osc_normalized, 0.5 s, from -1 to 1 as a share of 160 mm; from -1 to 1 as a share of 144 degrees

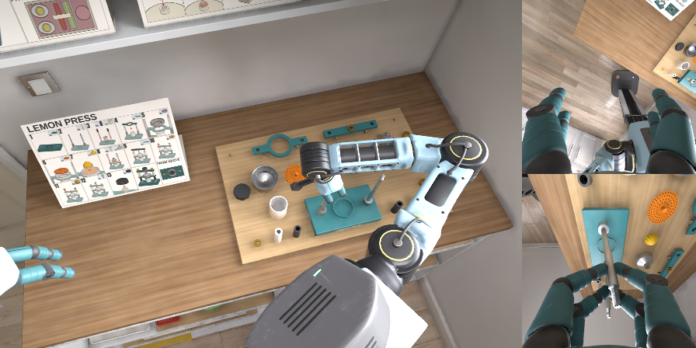R 292 -379 1082, -15 -35 -93, 88 -48 4, 4, tips 19 -8 127, 19 13 130, -19 5 129, -19 -4 130. L 412 260 1467, 0 0 -100, 0 -100 0, 112, tips 19 66 131, 19 -66 131, -19 -66 131, -19 66 131. Base. Camera 98 81 2047, 33 -32 -89, -69 -72 0

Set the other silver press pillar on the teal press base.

[-0.005, 0.002, -0.035, -0.007, -0.018, 0.000, 1.00, 0.000, 0.000, 0.000, 0.000, 0.000, 0.000, 0.000, 0.000, 0.000, 0.000, 0.000, 0.000, 0.000, 0.000, 0.000, 0.000, 0.000, 0.000, -1.00, 0.000, 0.000, 0.000, 0.000, 0.000, 0.000, 0.000, 0.000, 0.000, 0.000, 0.000, 0.000, 0.000, 0.000, 0.000]
